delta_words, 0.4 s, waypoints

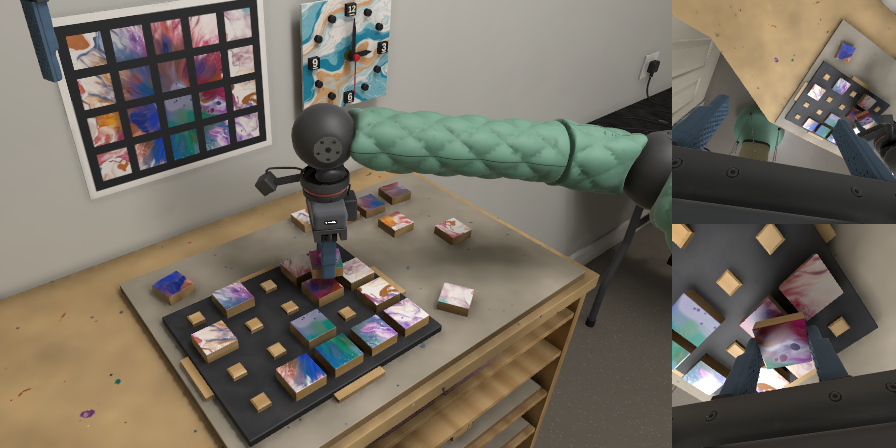R -12 529 683, 1 100 0, -15 0 99, 47. L -314 180 487, 0 100 0, 58 0 81, 110. Camera 611, 0 56 83, 100 -1 0

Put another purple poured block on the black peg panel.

R right 22 down 1 near 45 cw 41 close 6 L right 0
